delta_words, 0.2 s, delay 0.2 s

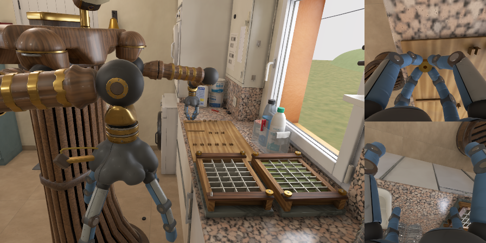R -104 372 414, 0 100 0, 45 0 89, 195, tips 0 -110 179, 109 0 179, 0 109 179, -109 0 179. L 96 642 1806, 0 100 0, 69 0 73, 23, tips 0 21 178, 21 0 178, 0 -21 178, -21 0 178. Base. Camera 697, 1 35 94, 100 -4 0

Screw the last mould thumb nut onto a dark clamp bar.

R down 1 near 2 tipaway 0r500500500 L right 8 up 25 near 107 cw 12 close 15t500491495i488500494m500513493r513500493
